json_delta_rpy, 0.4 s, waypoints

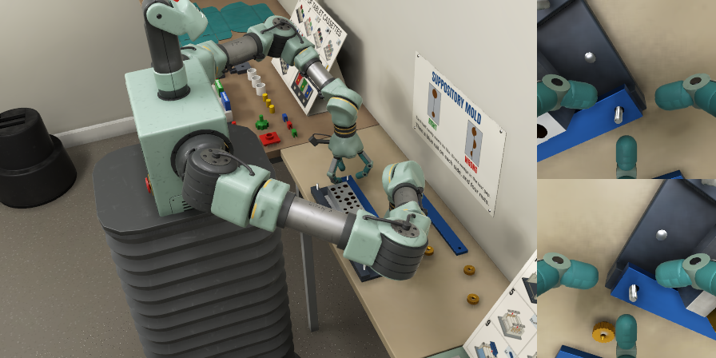R 463 -180 36, 0 1 -100, 1 100 1, 49, tips 0 -32 134, 28 16 136, -28 16 135. L 462 166 36, 0 -1 -100, 0 100 -1, 49, tips 0 32 134, 28 -16 135, -28 -16 135. Base. Camera -49 -1193 1164, 16 78 -61, 96 -28 -10

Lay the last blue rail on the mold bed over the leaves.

{"right": {"position": {"x": 13.8, "y": 2.2, "z": 46.0}, "rotation": {"roll": 0.5, "pitch": 0.0, "yaw": 1.5}, "grip": 0.77, "thumb": {"thumb_x": 0.0, "thumb_y": -31.7, "thumb_z": 12.9}, "index": {"index_x": 26.0, "index_y": 15.4, "index_z": 11.1}, "middle": {"middle_x": -26.5, "middle_y": 15.3, "middle_z": 12.1}}, "left": {"position": {"x": 47.6, "y": -9.7, "z": 58.6}, "rotation": {"roll": -2.0, "pitch": -0.1, "yaw": -3.7}, "grip": 0.56, "thumb": {"thumb_x": 0.0, "thumb_y": 16.0, "thumb_z": 13.0}, "index": {"index_x": 13.5, "index_y": -8.3, "index_z": 12.1}, "middle": {"middle_x": -12.7, "middle_y": -7.2, "middle_z": 12.0}}, "base": {"forward": 0.0, "left": 0.1, "turn_left": 0.0}}
